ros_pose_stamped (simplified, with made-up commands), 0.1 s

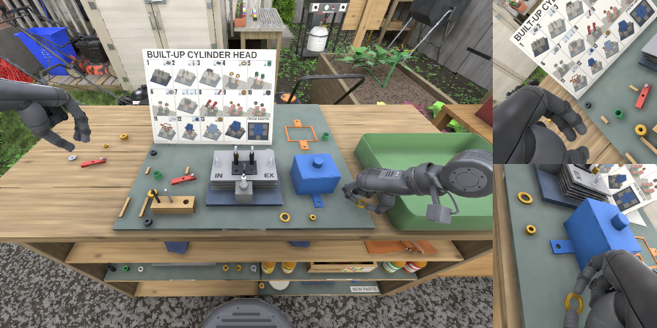R 351 -296 38, 0 0 -100, 65 76 0, 11, tips 17 29 107, 19 64 108, 6 45 63, -10 42 56, -22 41 51. L 369 331 242, 0 0 -100, -97 25 0, 12, tips 14 -33 125, 24 -60 126, 6 -60 125, -10 -40 66, -21 -39 60. Base. Head 0 45. Camera 70 -2 495, 68 0 -73, 0 -100 0
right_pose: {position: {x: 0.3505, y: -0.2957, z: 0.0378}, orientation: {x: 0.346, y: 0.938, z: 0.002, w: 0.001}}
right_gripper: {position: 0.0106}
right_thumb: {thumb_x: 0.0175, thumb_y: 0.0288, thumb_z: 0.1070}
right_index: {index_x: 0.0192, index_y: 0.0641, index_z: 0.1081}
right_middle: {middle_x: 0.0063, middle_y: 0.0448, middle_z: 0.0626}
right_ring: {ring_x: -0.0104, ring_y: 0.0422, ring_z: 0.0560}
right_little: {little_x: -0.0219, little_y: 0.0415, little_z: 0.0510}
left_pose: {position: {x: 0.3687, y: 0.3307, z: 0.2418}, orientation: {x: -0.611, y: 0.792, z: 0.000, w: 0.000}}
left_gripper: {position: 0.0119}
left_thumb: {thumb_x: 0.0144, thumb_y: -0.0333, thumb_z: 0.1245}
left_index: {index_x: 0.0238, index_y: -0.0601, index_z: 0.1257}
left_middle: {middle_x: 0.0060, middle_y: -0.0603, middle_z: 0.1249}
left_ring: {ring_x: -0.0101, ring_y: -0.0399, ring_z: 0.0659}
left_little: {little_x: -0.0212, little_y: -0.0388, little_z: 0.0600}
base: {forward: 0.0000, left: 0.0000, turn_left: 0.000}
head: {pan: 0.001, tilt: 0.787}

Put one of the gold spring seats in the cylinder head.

right_pose: {position: {x: 0.3573, y: -0.2826, z: 0.0742}, orientation: {x: 0.342, y: 0.940, z: -0.003, w: 0.000}}
right_gripper: {position: 0.0000}
right_thumb: {thumb_x: 0.0193, thumb_y: 0.0502, thumb_z: 0.0950}
right_index: {index_x: 0.0215, index_y: 0.0440, index_z: 0.0958}
right_middle: {middle_x: 0.0063, middle_y: 0.0448, middle_z: 0.0625}
right_ring: {ring_x: -0.0106, ring_y: 0.0424, ring_z: 0.0556}
right_little: {little_x: -0.0212, little_y: 0.0407, little_z: 0.0512}
left_pose: {position: {x: 0.3687, y: 0.3308, z: 0.2418}, orientation: {x: -0.611, y: 0.792, z: 0.000, w: 0.000}}
left_thumb: {thumb_x: 0.0141, thumb_y: -0.0326, thumb_z: 0.1245}
left_middle: {middle_x: 0.0060, middle_y: -0.0604, middle_z: 0.1249}
left_ring: {ring_x: -0.0101, ring_y: -0.0400, ring_z: 0.0657}
left_little: {little_x: -0.0210, little_y: -0.0387, little_z: 0.0599}
